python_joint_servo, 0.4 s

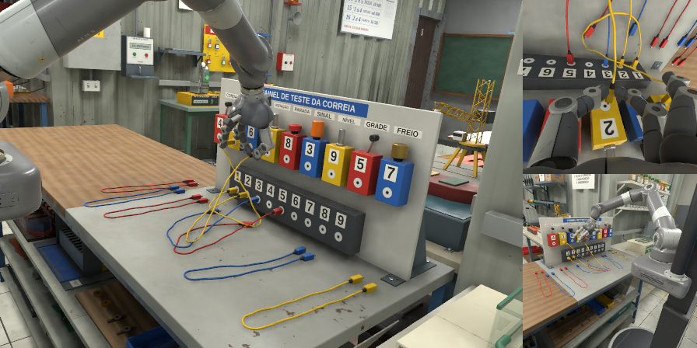R joints 44 50 62 94 -56 50 -82, 732 40 214, 33 25 -91, -15 97 21, 7, tips 0 -14 175, 30 94 176, 0 17 176, -30 96 176. Torso joints 838. Base. Camera -18 -828 467, 65 71 -27, 75 -65 9
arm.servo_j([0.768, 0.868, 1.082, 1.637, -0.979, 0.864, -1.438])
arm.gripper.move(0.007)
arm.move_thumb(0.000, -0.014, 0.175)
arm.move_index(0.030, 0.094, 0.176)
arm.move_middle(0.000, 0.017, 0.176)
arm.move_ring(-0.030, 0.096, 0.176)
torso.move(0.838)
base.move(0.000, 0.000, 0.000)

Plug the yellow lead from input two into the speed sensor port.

arm.servo_j([0.754, 0.884, 1.069, 1.622, -0.986, 0.851, -1.433])
arm.gripper.move(0.000)
arm.move_thumb(0.000, 0.016, 0.157)
arm.move_middle(0.000, -0.029, 0.148)
